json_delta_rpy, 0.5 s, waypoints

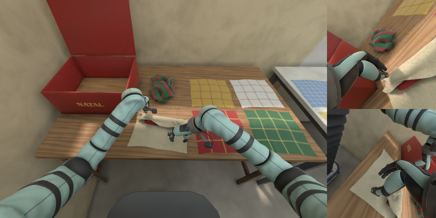R 384 -68 848, 1 0 -100, 16 99 0, 39, tips 13 14 104, 18 65 105, 3 65 105. L 541 88 864, 0 0 -100, -99 10 1, 4, tips 13 -31 105, 18 -47 106, 4 -48 105. Base. Head 0 46. Camera 121 -1 1397, 63 0 -78, 0 -100 0

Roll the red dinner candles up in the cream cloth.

{"right": {"position": {"x": -0.2, "y": 0.1, "z": 0.1}, "grip": 0.48, "thumb": {"thumb_x": -0.1, "thumb_y": -0.1, "thumb_z": 0.0}, "index": {"index_x": 0.0, "index_y": -0.2, "index_z": 0.1}, "middle": {"middle_x": 0.0, "middle_y": -0.4, "middle_z": 0.2}}, "left": {"position": {"x": -8.4, "y": 1.5, "z": -6.1}, "rotation": {"roll": -0.1, "pitch": -0.3, "yaw": 0.0}, "thumb": {"thumb_x": 0.2, "thumb_y": 0.2, "thumb_z": 0.1}, "index": {"index_x": 0.0, "index_y": -0.2, "index_z": 0.1}, "middle": {"middle_x": 0.0, "middle_y": -0.2, "middle_z": 0.1}}, "base": {"forward": 0.1, "left": 0.2, "turn_left": 0.0}}
